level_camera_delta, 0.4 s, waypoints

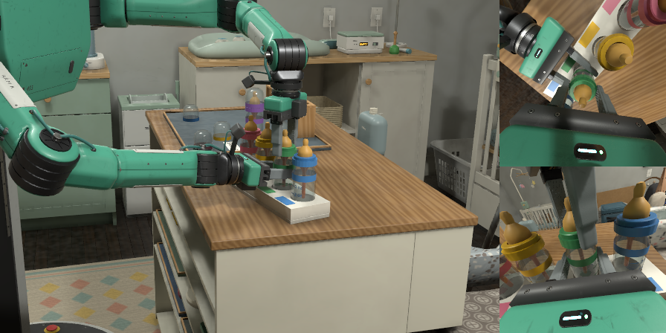R 88 470 1475, 90 14 42, 42 0 -91, 50. L 83 417 1474, 0 100 -1, 56 1 83, 51. Base. Camera 1385, 0 30 95, 100 -1 0

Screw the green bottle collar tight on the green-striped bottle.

R501499500500496499514 L500500501501505499521 B500500500
